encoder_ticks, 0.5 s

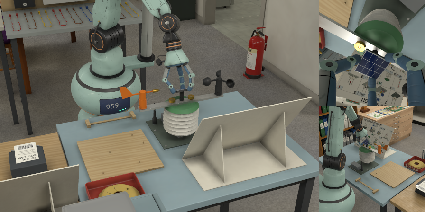R joints -29 1 126 -36 25 -32, 406 169 221, 43 2 -90, 0 100 2, 56, tips 0 -33 145, 33 19 146, -32 19 146. Torso joints 260. Base. Camera 1753 -447 979, -81 32 -49, 37 93 0
1723,2065,3485,1642,2336,1682,56,0,-33,145,33,19,146,-32,19,146,260,0,0,2048

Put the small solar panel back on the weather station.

1724,2074,3489,1627,2326,1697,42,0,-19,141,2,9,134,-4,8,135,260,0,0,2048
